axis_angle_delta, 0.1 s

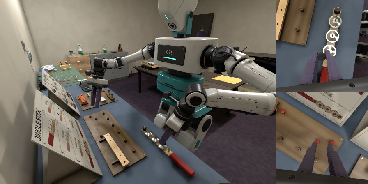R 541 -215 882, 29 13 -95, 40 -91 0, 28. L 381 225 857, 12 -35 -93, -94 -33 0, 20. Base. Camera 716 539 1283, -50 -76 -40, -83 56 -1

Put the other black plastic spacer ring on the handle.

right position: 0.0 0.0 0.0; rotation: -0.95 -0.03 -0.32 0.1
left position: -1.9 3.1 0.0; rotation: -0.01 -0.01 -1.00 2.6; gripper: 1.0
base: 0.0 0.0 0.0
